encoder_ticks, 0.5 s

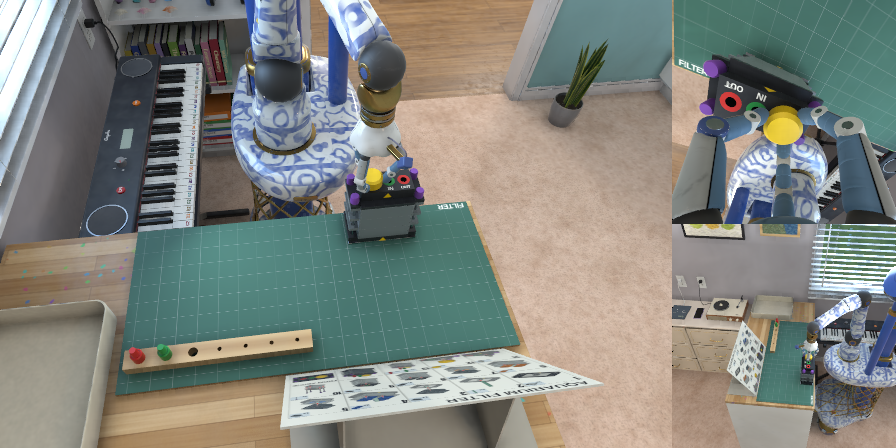R joints 9 -3 38 120 2 60 124, 350 165 180, 3 1 -100, -10 -99 -1, 38, tips 0 -28 146, 23 13 146, -24 13 146. Torso joints 515. Base. Camera 959 6 873, -59 9 -81, 12 99 2
2151,2019,2477,3417,2067,2732,3458,38,0,-28,146,23,13,146,-24,13,146,515,0,0,2048

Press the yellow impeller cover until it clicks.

2150,2019,2477,3418,2067,2731,3458,52,0,-34,147,29,17,146,-29,17,147,515,0,0,2048
